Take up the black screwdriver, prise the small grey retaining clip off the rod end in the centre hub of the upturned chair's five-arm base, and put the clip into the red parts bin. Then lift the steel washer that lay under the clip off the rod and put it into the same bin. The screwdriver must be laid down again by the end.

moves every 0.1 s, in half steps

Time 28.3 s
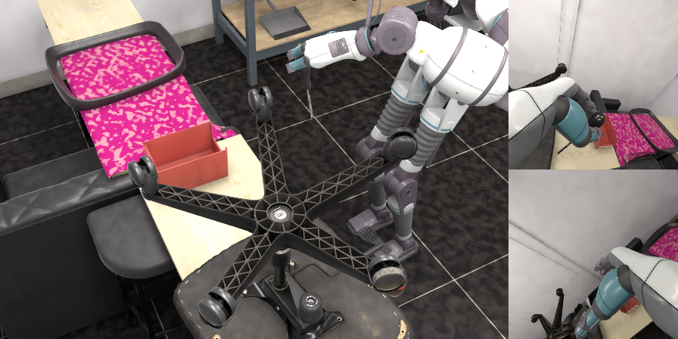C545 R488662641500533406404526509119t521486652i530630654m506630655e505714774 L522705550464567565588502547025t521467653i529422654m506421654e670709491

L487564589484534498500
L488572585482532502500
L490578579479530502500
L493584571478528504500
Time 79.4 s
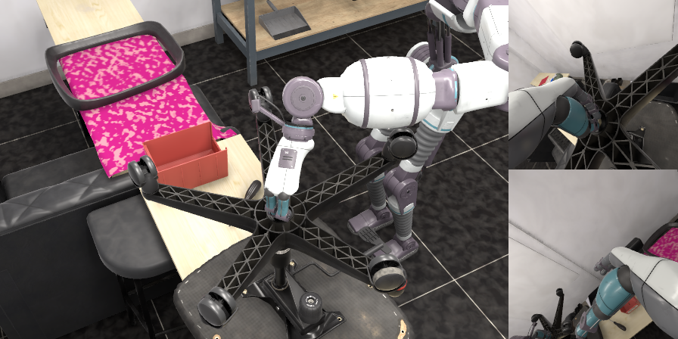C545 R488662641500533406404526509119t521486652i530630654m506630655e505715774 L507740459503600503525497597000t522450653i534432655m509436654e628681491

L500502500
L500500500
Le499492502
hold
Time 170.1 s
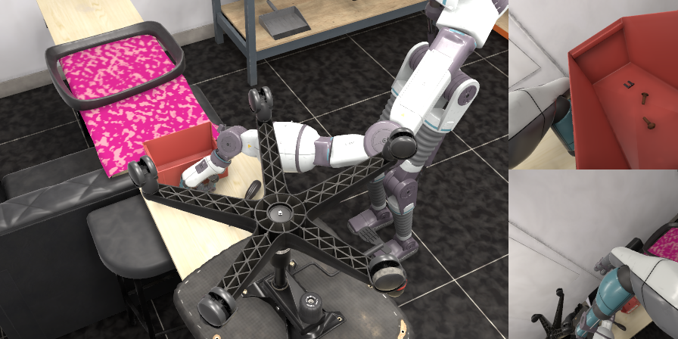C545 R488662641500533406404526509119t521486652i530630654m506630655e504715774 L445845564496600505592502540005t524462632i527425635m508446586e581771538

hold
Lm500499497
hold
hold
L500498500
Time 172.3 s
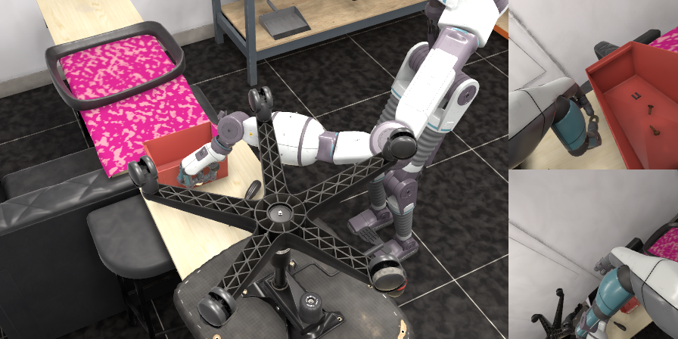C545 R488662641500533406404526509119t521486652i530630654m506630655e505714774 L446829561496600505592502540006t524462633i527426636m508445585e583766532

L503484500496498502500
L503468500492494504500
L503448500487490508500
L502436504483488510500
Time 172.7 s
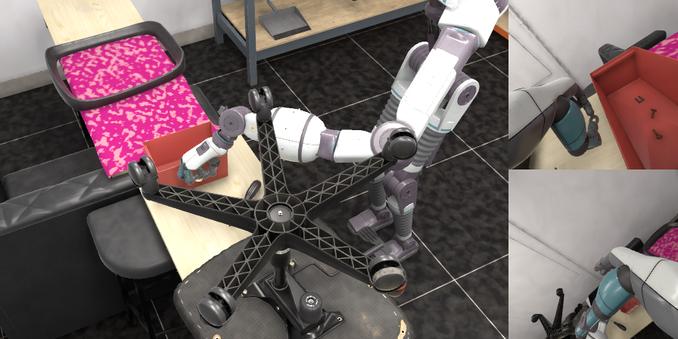C545 R488662641500533406404526509119t521486652i530630654m506630655e505714774 L447823561493600500590507543006t524462633i527426636m508445585e583765531

L499428512480488510500e490488497
L495430521480486508500t500497499e475486507
L488440531479486505500t500496499i501503499e460486521
L478450541482488502500t500496498i501504498m500500499e450488535
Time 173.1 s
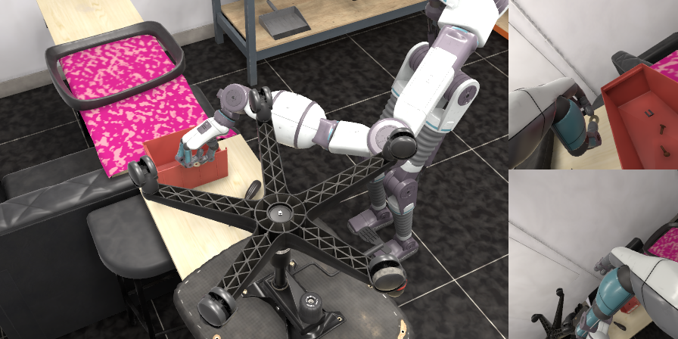C545 R488662641500533406404526509119t521486652i530630654m506630655e504715774 L446809564487598485585519549006t524462633i527426636m508445585e579763532

L471468551t500495498m500500498e448490541
L467486560498498496500m500500497e450494543
L465500559504502495500t500497499i500504499m500500498e454496543
L465510556504504495500i500503499m500500501e461498543
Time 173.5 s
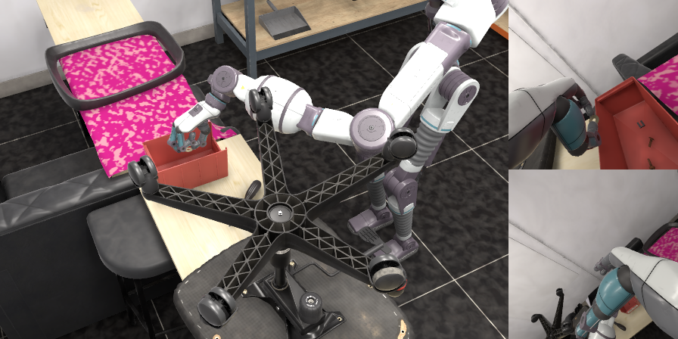C545 R488662641500533406404526509119t521486652i530630654m506630655e504715774 L439805575489598482584519551006t524462633i527426636m509445582e569761540

L471526543506508495500
L479544532506510495500m500500502
L487560515507510493500m500500502
L490568510507512493500
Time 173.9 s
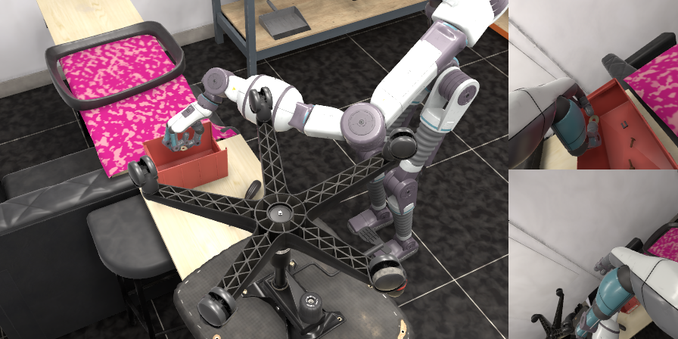C545 R488662641500533406404526509119t521486652i530630654m506630655e505715774 L435813582492599487588513546006t524462634i527426636m509445584e565763547

L495574504506510495500e503516512
L499576502504508495500t500496498i501504498m500500499e503516512
L498574499504506495500e502516514
L500574500504506495500t500495498m500500498e503518517
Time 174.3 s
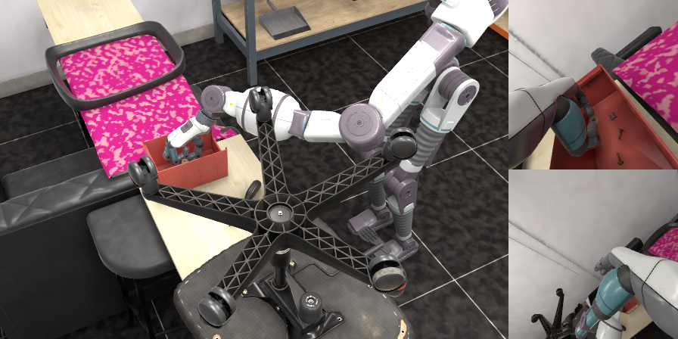C545 R488662641500533406404526509119t521486652i530630654m506630655e504715774 L434828583497599490591507541006t524462633i527426636m509445584e565766550

L500566500502504497500m500500498e503516517
L500556500501504498500i501505498m500500498
L501540498m500500498
L501530498t500496499i500504498
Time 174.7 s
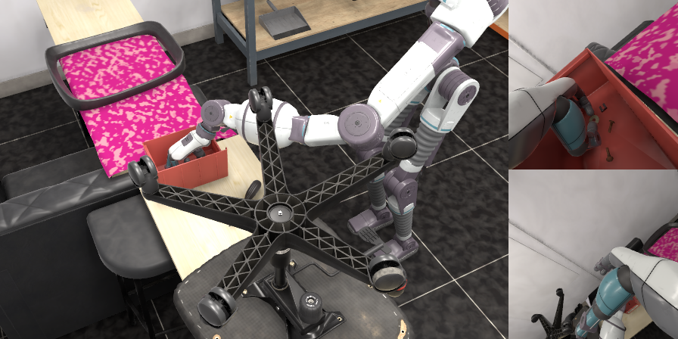C545 R488662641500533406404526509119t521486652i530630654m506630655e504715774 L434839583499600491592505539006t524462633i527426636m509445582e566769554

L500520500t500497499i500503498m500500501
L500514503m500500502
L500508503m500500503
hold
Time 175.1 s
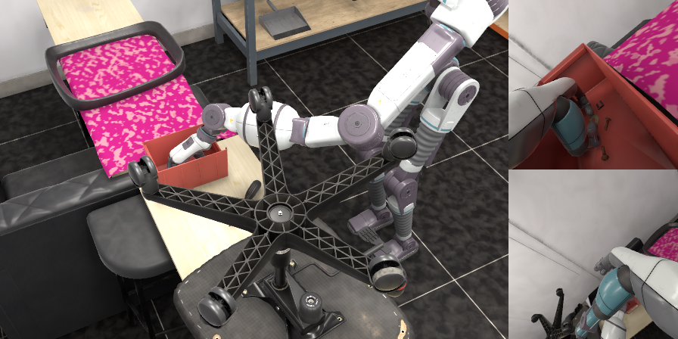C545 R488662641500533406404526509119t521486652i530630654m506630655e504715774 L434843583498600491592505539006t524462634i527426636m509445583e566770555

hold
hold
Lt500498499i500501499
Lt499500500i500501500
Lt500501500i500499500
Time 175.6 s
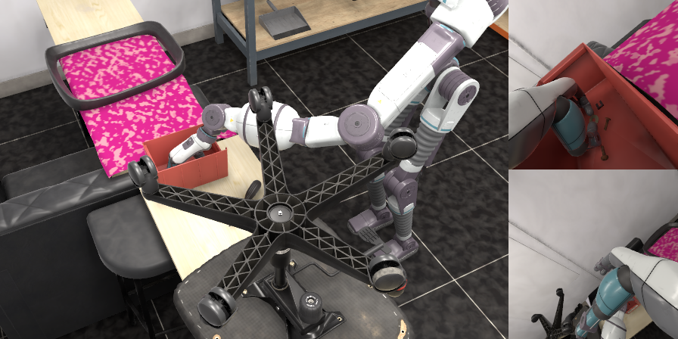C545 R488662641500533406404526509119t521486652i530630654m506630655e504715774 L434843583498600491592505539006t524462634i527426635m509445584e566770555

hold
Lt501502500i500498500
Lt500502500
Lt500506500i499495500
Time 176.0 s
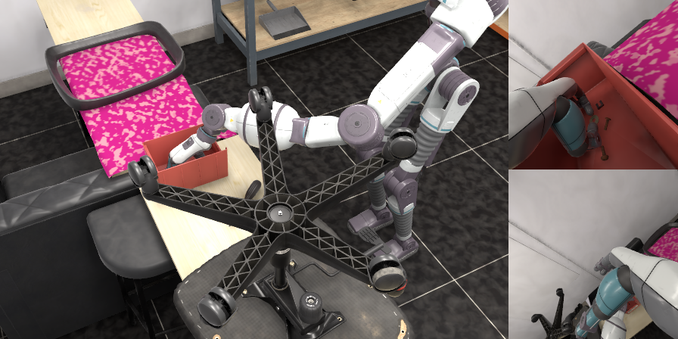C545 R488662641500533406404526509119t521486652i530630654m506630655e504715774 L434843583498600491592505539009t524464634i527424636m509445584e566770555

Lt500506500i499492500m500501504
Lt500505501m500501506
Lt500503500m500500506
L500496500m500500504
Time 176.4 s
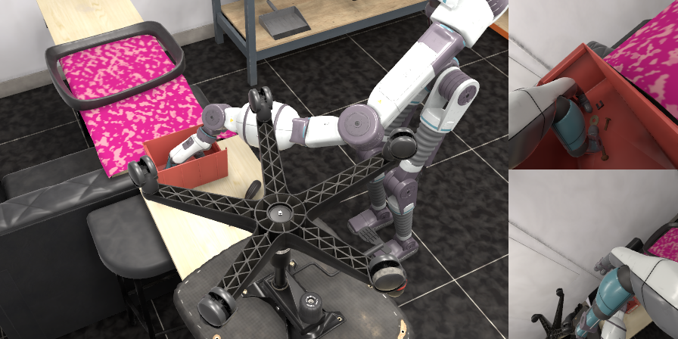C545 R488662641500533406404526509119t521486652i530630654m506630655e504715774 L434843583498600491592505539017t524469634i526416636m509446590e566770555

L500490500m500500503
L498472499t500499500
L500450500t500498500
L500428500499498502500t500498500e499476474
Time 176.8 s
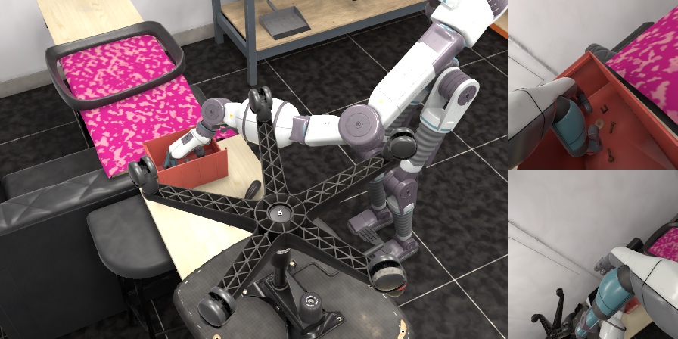C545 R488662641500533405404526509119t521486652i530630654m506630655e504715774 L434836583498600491592506539017t524469633i526416636m509446593e566769553

L502412501499496504500e499474470
L503400502497496508500e501474468
L506396509495496511500e503478472
L506400509493496513500e503478475
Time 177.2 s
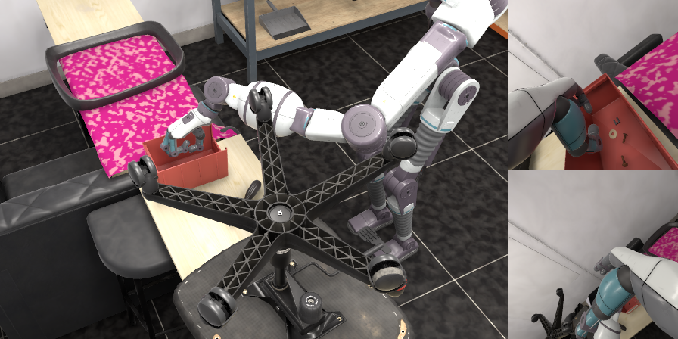C545 R488662641500533405404526509119t521486652i530630654m506630655e504715774 L434815584491599488590513541016t524468633i526416636m509446593e566764547

L507406510492496514500e504482478
L509432509493498513500e503488485
L506468505
hold
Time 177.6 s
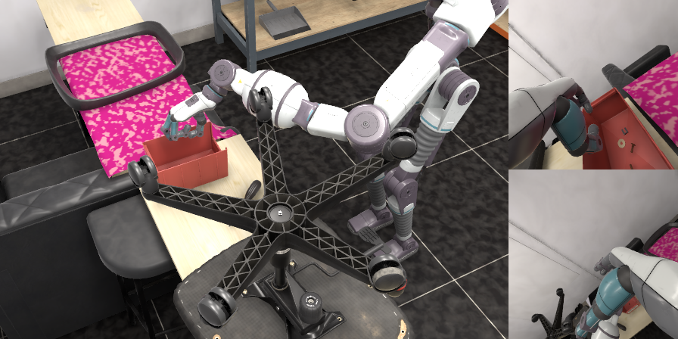C545 R488661641500533405404526509119t521486652i530630654m506630655e505715774 L436803585484598485588521542016t524468633i526416636m509446593e567761543

L498502499
hold
hold
hold
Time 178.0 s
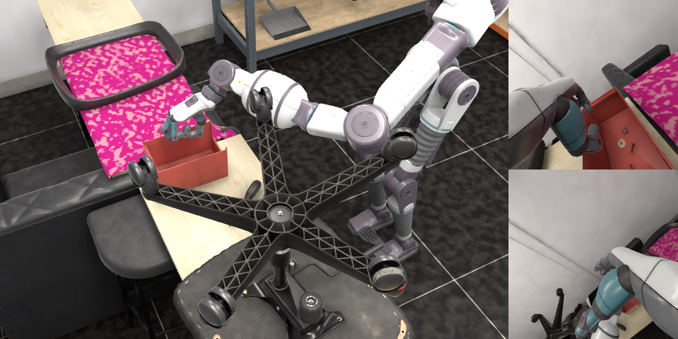C545 R488662641500533406404526509119t521486652i530630654m506630655e505714774 L435804585484598485589521542016t524468633i526416636m509446593e567761543

hold
hold
hold
L507486507498498503500t500503500i499496500
L515470516495496506500t500507500i499493499
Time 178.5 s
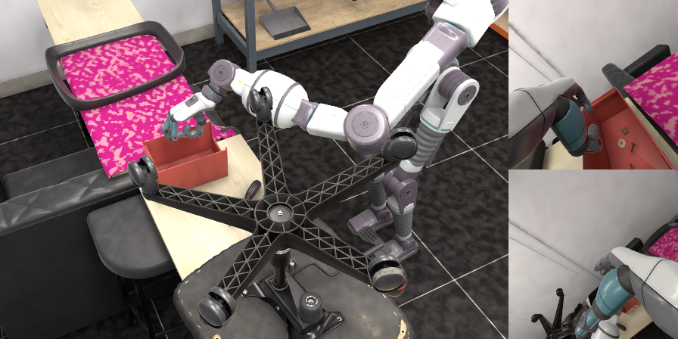C545 R488662641500533406404526509119t521486652i530630654m506630655e505715774 L436803585484597484588522542017t524468633i525415636m509446593e567761543

L528452525493496513500t500510503i499490502
L537442531491494516500t497511509i498493507
L542440538491494516500t496511514i497490514e506500492
L545442540492494514500t498509515i497491516e502498494
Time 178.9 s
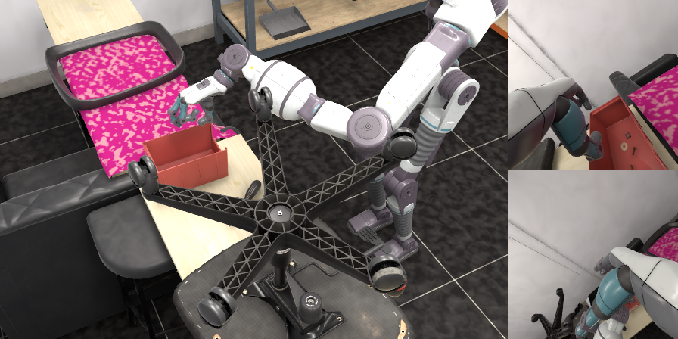C545 R488662641500533406404526509119t521486652i530630654m506630655e505715774 L442792591474594479584533544036t521481642i523403644m509446593e569762542

L547446541492496511500t502510511i499493510e500498497
L548452542494496508500t503509505i500491504e498502503
L539460535495496506500t502510501i500488501e495500506
L528472525495496504500t502511501i500487501
